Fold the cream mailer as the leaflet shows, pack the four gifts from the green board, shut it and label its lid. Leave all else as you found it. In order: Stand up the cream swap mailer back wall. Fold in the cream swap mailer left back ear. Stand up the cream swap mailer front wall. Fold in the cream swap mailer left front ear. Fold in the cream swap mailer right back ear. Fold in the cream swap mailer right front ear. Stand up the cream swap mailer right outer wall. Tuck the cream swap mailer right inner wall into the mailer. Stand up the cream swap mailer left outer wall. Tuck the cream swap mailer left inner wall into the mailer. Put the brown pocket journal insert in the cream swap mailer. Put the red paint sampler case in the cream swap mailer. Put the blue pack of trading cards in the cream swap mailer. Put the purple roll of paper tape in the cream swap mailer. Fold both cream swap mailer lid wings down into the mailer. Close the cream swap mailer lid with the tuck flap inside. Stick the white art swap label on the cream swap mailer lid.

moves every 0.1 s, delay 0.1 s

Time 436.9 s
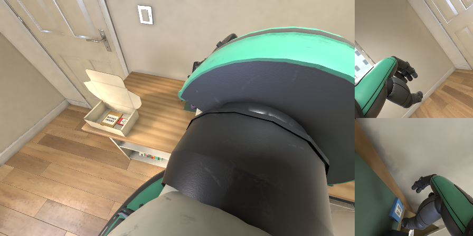C553 R577630424571565473543490590072t515503624i523590626m507590626r490540566l478539559e543549347 L360609243451576542558565450034t515478624i521429625m504428625r488428622l473426609e447587141 E442552

R516516495
R516512495
R516511494
R516509494
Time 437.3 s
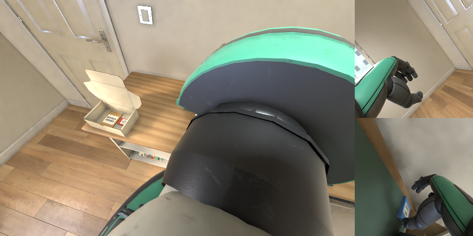C553 R583637422571565473543490590072t515503624i523590626m507590626r490540566l478539559e543553346 L360609243451576542558565450034t515478624i521429625m504428625r488428622l473426609e447587141 E442552

R515509494
R513509496
R510509496
R505505498
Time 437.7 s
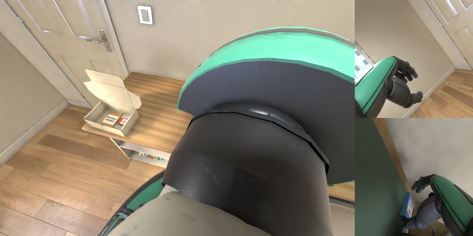C553 R589640420571565473543490590072t515503624i523590626m507590626r490540566l478539559e544556345 L360609243451576542558565450034t515478624i521429625m504428625r488428622l473426609e447587141 E442552

R502502499
hold
hold
Rt501501500i498495500
Ri498487500
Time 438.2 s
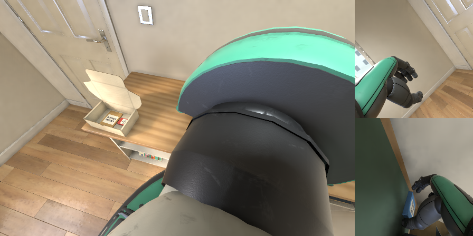C553 R590641420571565473543490590071t514503624i523590626m507590626r490540566l478539559e544556345 L360609243451576542558565451034t515478624i521429625m504428625r488428622l473426609e447587141 E442552

Rt503514500
Rt504517500i500489500
Ri500491500
Rt503511500i500491500
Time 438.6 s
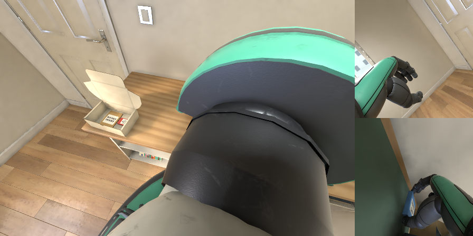C553 R590641420571565473543490590059t515511625i522580626m507590626r490540566l478539559e544556345 L360609243451576542558565451034t515478624i521429625m504428625r488428622l473426609e447587141 E442552

Ri499490500
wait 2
R490500503501500503500i500491499
R480499506502500507500
R475498508504500511500
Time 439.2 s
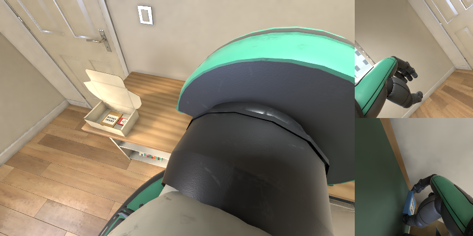C553 R586641421568568474543491590058t515511625i522579627m507590626r490540566l478539559e544554346 L360609243451576542558565451034t515478624i521429625m504428625r488428622l473426609e447587141 E442552

R476498507506500514500
R479498505507500515500
R480499504507500516500
R482499503507501517500
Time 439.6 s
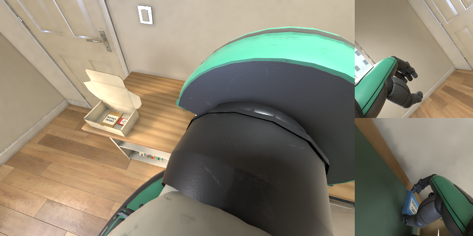C553 R578641423556581480545492589058t515511625i522579627m507590626r490540566l478539559e550547346 L360609243451576542558565451034t515478624i521429625m504428625r488428622l473426609e447587141 E442552

R482500502508501517500
R482500501508501516500
R481500501507501516500
R480500500507502516500
